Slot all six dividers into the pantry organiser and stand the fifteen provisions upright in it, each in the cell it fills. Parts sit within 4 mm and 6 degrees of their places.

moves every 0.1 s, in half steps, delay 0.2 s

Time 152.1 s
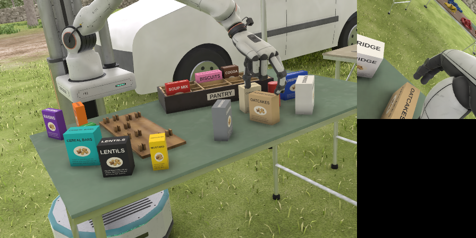C520 R562593553500600500564500423111t521500677i533632678m509632678r486557594l470555585e450495622

hold
R497504500
R497510500
R497518500
R497526500t500503500i500499500m500497500
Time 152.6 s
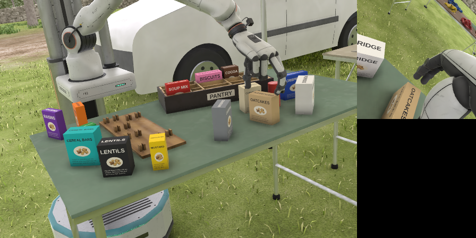C520 R562595553500600500564500423111t521500677i533632678m509632678r486557594l470555585e451496622

R497530500i501500500m500499500
R499530501t500509501i500497500m500496500r500501497l500501498
R497522503t500502500m500499500r500501500l500501500
R496512501t500505500m500497500r500500499l500500499
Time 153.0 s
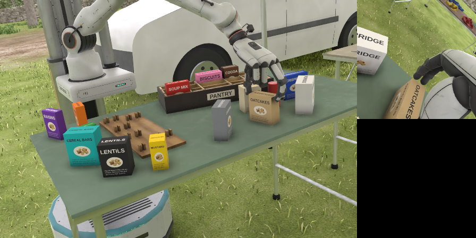C520 R562601553500600500564500423106t521504677i534632678m509630678r486557593l470555584e452498621

R497502500t500499499m500498500r500500502l500499501
Rt500503500i500496500m500495500
Rt500504500m500495500r500500501
Rt500505500i500496500m500495500
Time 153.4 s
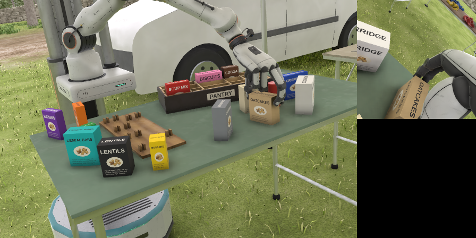C520 R562603553500600500564500423100t521507677i534628678m509627678r486557594l469555584e452499621

Rt500499500i500496500m500499500
Ri500496500
Ri500496500
Rt500508500i500499500m500497500r500500499l501501499
Rt501516500i500496500m500493499r500500496l501501497
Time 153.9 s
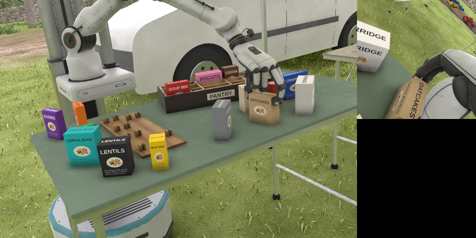C520 R562603553500600500564500423095t521507677i534623678m509624678r486557594l469555584e452499621

Rt501522499i499493500m500491499l501501496
R499490501t501519499r500500496l501501496
R497478503t500520499i499490500m500489499r500500496l501501496
R494450506500502500500r500500496
R487426510500506500500r500501496l500501497
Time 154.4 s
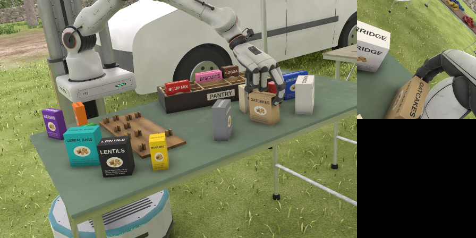C520 R562603553500600500564500423091t522511677i533623678m509623678r486557589l470557580e452498621

R481408518500512500500r500501496l500501497
R475402523500516500500
R471406530501520501500t501519499r499501496l500501497
R465420536501522501500
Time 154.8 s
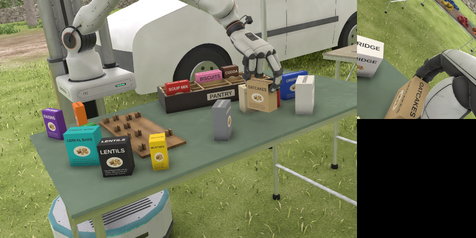C520 R559587556500600500559500419090t521511677i533623678m509623678r486558584l470558576e447488626

R458446546501528501500
R446468554500536503500r500502498l500501499
R436484566500544503500
R432490573500548503500
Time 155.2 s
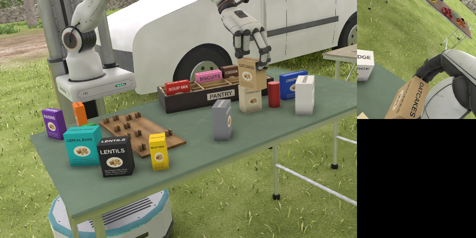C520 R551572564501600500541500409090t521511677i533623678m509623678r486559581l469559573e440479634

R429492576501552504500
R426492579501552504500
R426492579501552504500
R424492580503554503500
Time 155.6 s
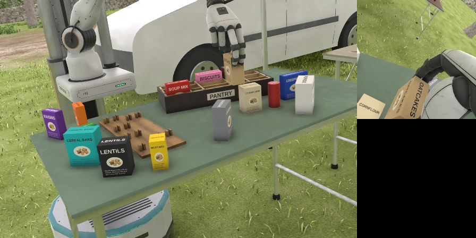C520 R537570580501600500505500400090t521511677i533623678m509623678r486560580l469560573e434472643

R424492580503554503500
R423492579503552506500
R424494577503552506500
R426494579503554503500
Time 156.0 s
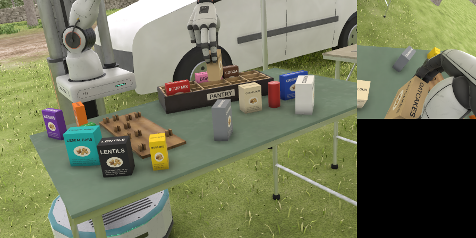C520 R521569598502600499466500406090t521511677i533623678m509623678r486560580l469560573e430468649

R426496579503554503500
R426498579504552504500
R424500580504552504500
R426502579503552503500
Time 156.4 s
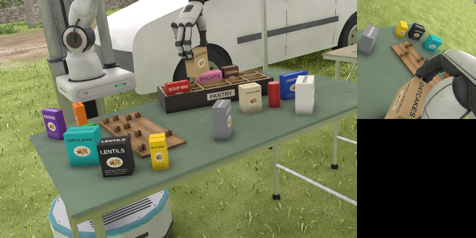C520 R505568615502600499432500427090t521511677i533623678m509623678r486560580l469560573e426466653

R426514576503552503500
R432528570503548503500
R443546559503540503500
R452558548503534503500
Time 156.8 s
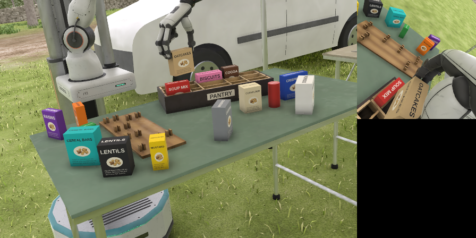C520 R490570631502600499409501458090t521511677i533623678m509623678r486560580l469560573e421464656

R468550530503522503500
R483532517503510503500
R490516507504504502500
hold
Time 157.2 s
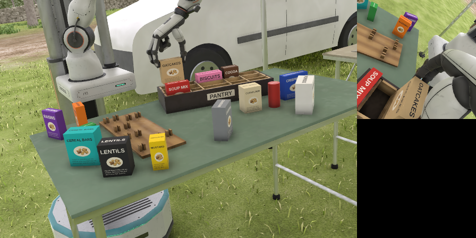C520 R481581640500600499402500478090t521511677i533623678m509623678r486560580l469560573e423465656

hold
hold
hold
hold
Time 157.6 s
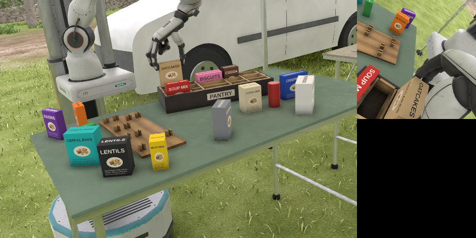C520 R481582641500600500402500479090t521511677i533623678m509623678r486560580l469560573e423465656

R499498499
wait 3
R499500499
R500502500
R500506500
R500510500500500503500
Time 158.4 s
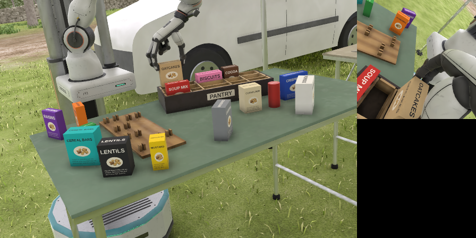C520 R481583641500600500402500479090t521511677i533623678m509623678r486560580l469560573e424465656

R500512500
R500512500500500500500
R497510500
R497504500
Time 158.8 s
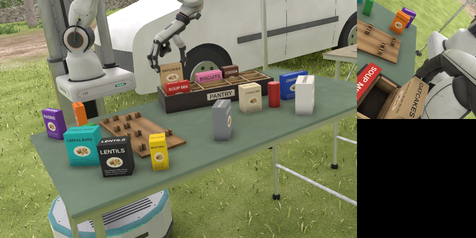C520 R481586641498600500402498479090t521511677i533623678m509623678r486560580l469560573e427466656

R497500500
hold
hold
hold
R497502500
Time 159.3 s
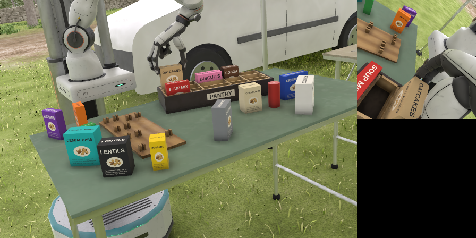C520 R481587641499600500402499479090t521511677i533623678m509623678r486560580l469560573e427467656

R497508500
R499524499
R500538500
R499544501
R497542500
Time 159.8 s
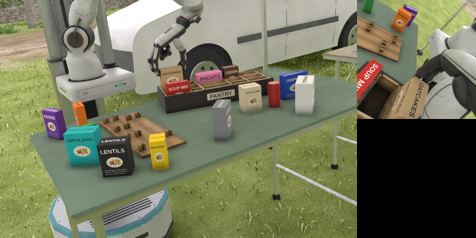C520 R481591641498600500402499479090t521511677i533623678m509623678r486560580l469560573e430468656

R497530500
R497516500t501514500i500493500m499492499r500501499
Rt500505500i500498500m500497500r500501500
R497500500t500499500i500501500m500501500r500499500
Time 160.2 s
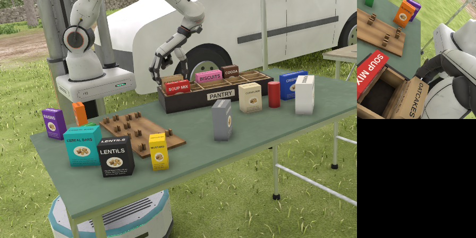C520 R481599641498600500402498479090t521511677i533623678m509623678r486560580l469560573e434470656

Rt500499500r500499500
Rt500499500i500502500m500502500
Rt500498500i500502500m500502500
Rt500495500i500505500m500505500r500500502l500499502
Rt500495500r500499502l500500504
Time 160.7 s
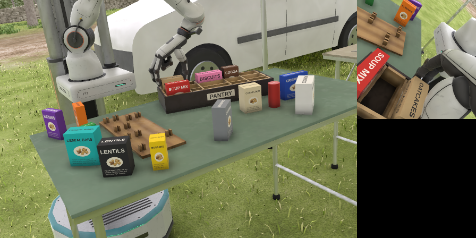C520 R481600641499600500402499479096t521508677i533626678m509626678r486560580l469560573e434470656

Rt500497500i500502500m500502500r500498508l500498505
Rr500498506l501497508
hold
Rr500500503l501498504
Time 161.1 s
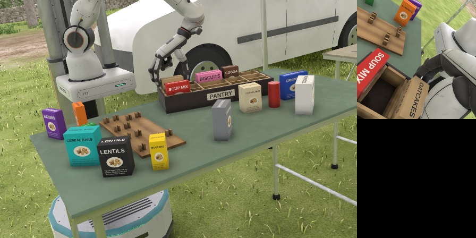C520 R481600641499600500402499479104t521504677i533629678m509629678r486558587l469557579e434470656

Rr500500503l501500502
Rl501500502
Rr499500503
R499496499r499500503
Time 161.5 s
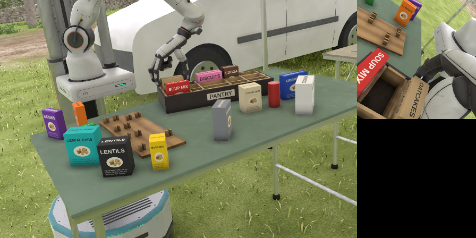C520 R481600641499600500402499479104t521504677i533629678m509629678r486557590l470556584e434470656

R499482499r500500503
R499464499t500503500i500498500m500497500r500500502
R506444494499498499500t500508500i500492500m500492500
R517434486500494500500t500512500i500489500m500488500
R539448468500488500500t500512500i500489500m500488500
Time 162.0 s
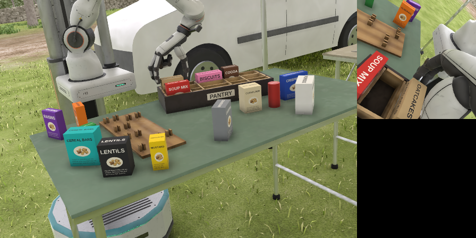C520 R481595641499600500402499479101t521505677i533628678m509627678r486557594l470556584e430468656

R559470449500484500500t500511500i500489500m500488500
R571488433499480501500t500510500i500488500m500488500
R575498426500478500500t500509500i500488500m500488500
R573502420499478499500t500509500i500494500m500495500
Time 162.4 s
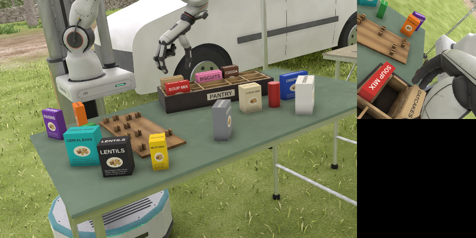C520 R492585633499600501405499470071t522520677i533613678m509612678r486557594l470556584e434471653

R569502413497478497500t500508500i500494500m500495500
R565500408497476497500t500501500i500497500m500498500
R558500407499476499500t500506499i500493499m500493499r500500497l500500498
R552502404497478497500t500499500i500499500m500499500r500500501l500500501
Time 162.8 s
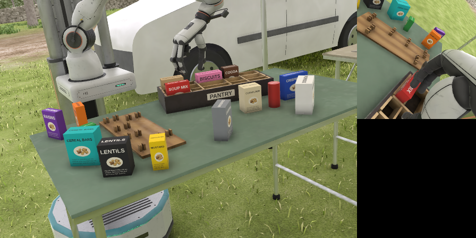C520 R507585615498600501411499454051t522530677i533603678m509602678r486557594l470556584e444479648

R548502399499478496500t500507499i500497499m500497499r500500499l500500499
R538500398499476496500t500500501i500502500m500502500r500500501l501500501
R532500395497476497500
R524500395497478497500m500502501r500500501
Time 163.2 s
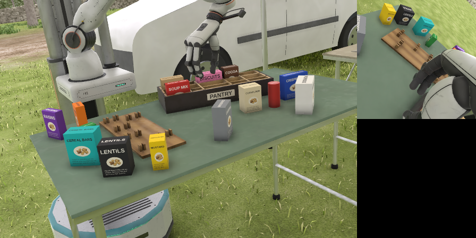C520 R519585593498600501420500440044t522534676i533599677m509598677r486557593l469556584e449486640

R517500393497478497500t500499500
R508498390497476497500
R501498388497476497500
R492500389497478497500
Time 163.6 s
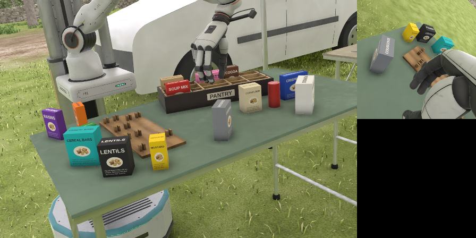C520 R524585570498600501432500427047t521532677i533601678m509601678r486557594l470556584e451491631

R484500391497478497500
R474500392497476497500
R466500394497476497500
R457500400497476497500
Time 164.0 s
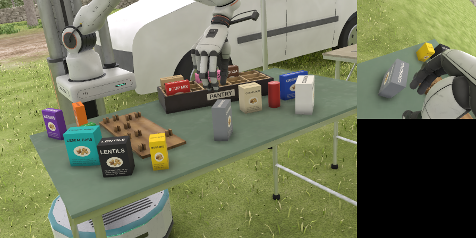C520 R522586546499600501445500416047t521532677i533601678m509601678r486557594l470556584e448493622

R450498401497474497500
R440498408499474499500
R429498413497474500500
R420500422497474497500
